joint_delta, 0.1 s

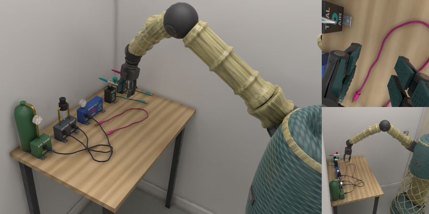R joints 127 10 -43 89 46 -43 51, 726 -683 991, 14 -7 -99, -87 47 -16, 50. Torso joints 675. Base. Camera 478 685 1856, 4 -82 -57, -99 -11 9

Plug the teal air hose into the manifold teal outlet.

R460489455480528463645500 B500500500
